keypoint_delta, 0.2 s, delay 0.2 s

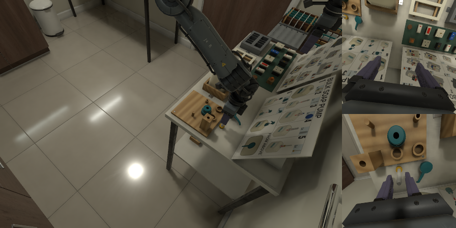R 277 649 442, 0 100 0, 63 0 78, 34. L 578 415 656, 0 100 0, 63 0 78, 94. Base. Camera 1505, 5 82 57, 100 -6 0

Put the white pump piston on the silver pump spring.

R500500500516500519484500481 L500500500 B500500500
